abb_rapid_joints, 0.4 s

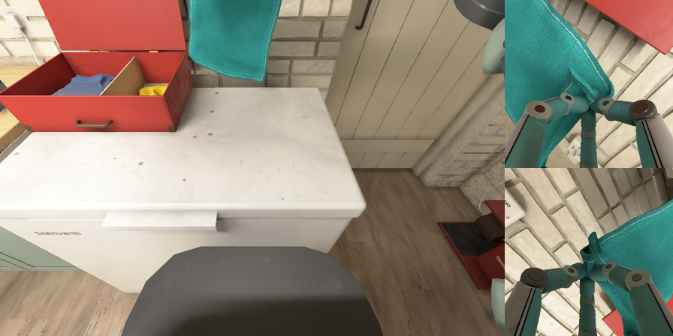R joints 125 8 -106 51 -117 66 92, 774 -64 359, 88 5 -47, -26 88 -40, 4, tips 0 -12 144, 7 5 142, -9 3 143. L joints 129 12 -117 55 -106 58 94, 774 112 359, 88 -5 -48, 26 88 40, 4, tips 0 10 143, 8 -5 142, -9 -6 143. Torso joints 217. Base. Head 0 48. Camera 105 0 401, 66 0 -75, 0 -100 0
T_ROB_R: MoveAbsJ [124.7,7.5,-106.3,50.6,-116.6,66.0,92.4], vmax, fine, tool0;
T_ROB_R: g_MoveTo 3.5;
T_ROB_R: Set_thumb [0.0,-11.8,144.0];
T_ROB_R: Set_index [7.0,4.6,142.4];
T_ROB_R: Set_middle [-8.7,2.5,143.1];
T_ROB_L: MoveAbsJ [129.2,12.3,-116.8,55.4,-105.7,58.4,93.8], vmax, fine, tool0;
T_ROB_L: g_MoveTo 4.3;
T_ROB_L: Set_thumb [0.0,10.4,143.1];
T_ROB_L: Set_index [7.8,-4.5,142.0];
T_ROB_L: Set_middle [-9.3,-5.9,143.1];
Set_torso [217.1];
Set_base [0.0,0.0,0.0];
Set_head [0.0,48.0];

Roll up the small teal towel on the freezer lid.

T_ROB_R: MoveAbsJ [125.5,10.0,-106.4,53.8,-116.5,66.6,92.5], vmax, fine, tool0;
T_ROB_R: g_MoveTo 13.9;
T_ROB_R: Set_thumb [0.0,7.8,131.8];
T_ROB_R: Set_index [-16.1,-8.9,124.3];
T_ROB_R: Set_middle [16.4,-9.7,123.7];
T_ROB_L: MoveAbsJ [129.7,11.0,-116.7,55.4,-105.5,59.8,94.2], vmax, fine, tool0;
T_ROB_L: g_MoveTo 11.2;
T_ROB_L: Set_thumb [0.0,-7.7,131.7];
T_ROB_L: Set_index [-14.7,7.9,124.4];
T_ROB_L: Set_middle [14.7,7.8,124.7];
